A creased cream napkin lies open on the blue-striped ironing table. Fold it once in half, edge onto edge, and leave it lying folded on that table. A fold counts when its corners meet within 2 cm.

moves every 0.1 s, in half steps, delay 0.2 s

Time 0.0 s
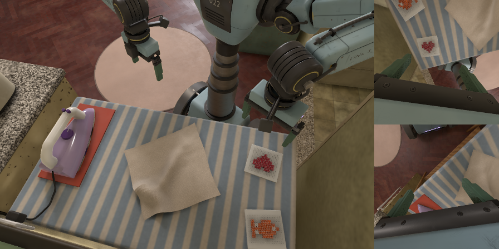C559 R461644389500600501571500430110e426600454 L543633323499600500428500570110e611574356

hold
R500494500 L500494500
R500482500e500482500 L500482500e500482500
R500464500e500464500 L500464500e500464500
R500452500e500454500 L500452500e500454500
R500448500e502452501 L500448500e499452502
R500454500e500456500 L500454500e499456502
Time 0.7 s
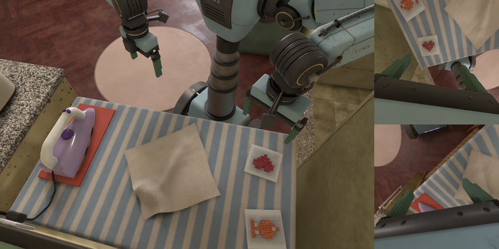C559 R461638389500600501571500430110e427596454 L543628323499600499428500570110e611570356

R500458500e500460500 L500460500e500460500
R500466500e500462500 L500466500e501462498
R500478500e498470499 L500476500e501468496
R500492500
hold
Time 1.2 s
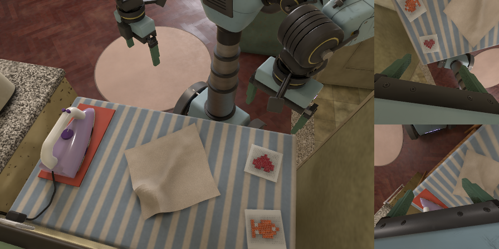C559 R461627389500600501571500430110e427584454 L543616323499600499428500570110e610558356

hold
hold
L500498500
hold
Le505516493
